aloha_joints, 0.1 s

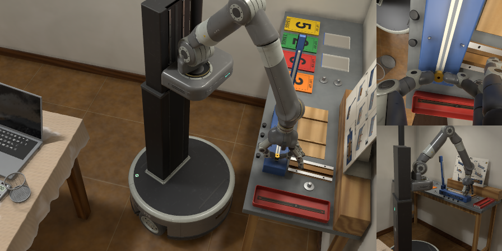R joints 11 31 4 117 -13 37 -46, 530 -61 72, 0 0 -100, 85 53 0, 15, tips 0 -21 157, 30 103 173, 0 17 159, -30 94 176. Torso joints 783. Base. Camera 921 -1196 1495, -40 54 -74, 79 61 2
[0.191, 0.538, 0.070, 2.046, -0.229, 0.649, -0.806, 0.10, 0.000, -0.021, 0.157, 0.030, 0.103, 0.173, 0.000, 0.017, 0.159, -0.030, 0.094, 0.176, 0.783, 0.000, 0.000, 0.000]

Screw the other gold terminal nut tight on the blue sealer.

[0.079, 0.538, -0.060, 2.046, -0.112, 0.650, -0.397, 0.00, 0.000, -0.014, 0.154, 0.030, 0.108, 0.169, 0.000, 0.004, 0.153, -0.030, 0.095, 0.176, 0.783, 0.000, 0.000, 0.000]
